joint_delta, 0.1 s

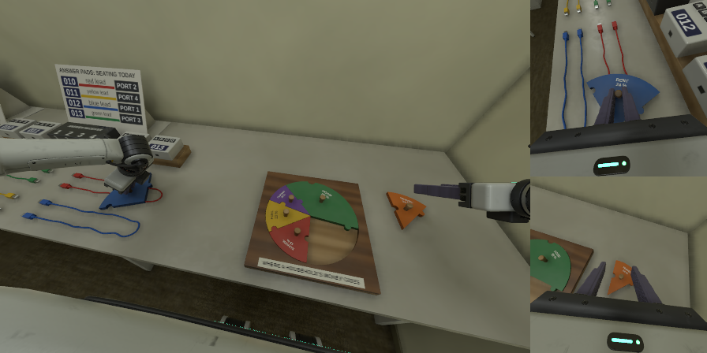R joints -38 91 31 124 -116 46 35, 503 -367 927, 67 12 -73, 18 -98 0, 60. L joints 96 66 -123 101 -126 86 129, 437 545 813, 6 63 -77, 100 -9 0, 17. Torso joints 322. Base. Head 10 48. Camera 148 14 1290, 66 12 -74, 18 -98 0

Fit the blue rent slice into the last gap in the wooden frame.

R500499500500500500499500 L510507505508503511491483 B500500500
